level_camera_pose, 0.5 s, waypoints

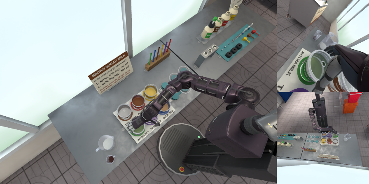R 16 1034 180, 1 100 0, -87 1 -49, 81, tips 5 -25 95, 19 97 99, 3 98 103, -12 98 98, -24 96 80. Base. Camera 1186, 2 93 38, 100 -2 0
R504759295501600500413501451081t500500500i500500500m500500500r500500500l500500500 B500500500

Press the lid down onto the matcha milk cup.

R504758295t503501501i500503499m500503499r500502500
